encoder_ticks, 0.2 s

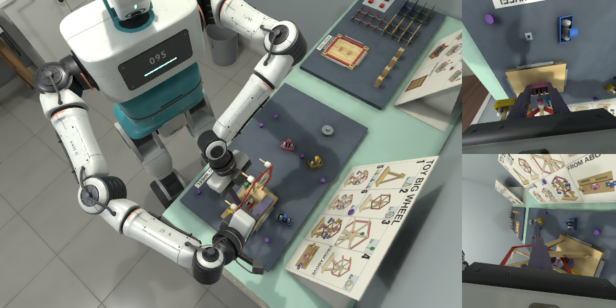R joints 74 14 -64 42 -58 83 7, 570 28 185, -22 84 -50, 12 -48 -87, 0. L joints 102 4 -119 96 -105 69 -69, 501 11 70, 40 11 -91, -25 97 0, 43. Torso joints 362. Base. Camera 744 -178 972, -39 24 -89, 60 80 -5
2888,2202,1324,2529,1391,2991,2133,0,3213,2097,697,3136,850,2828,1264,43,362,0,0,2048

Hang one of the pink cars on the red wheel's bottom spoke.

2888,2202,1324,2529,1391,2991,2133,0,3213,2098,697,3134,849,2827,1263,33,362,0,0,2048
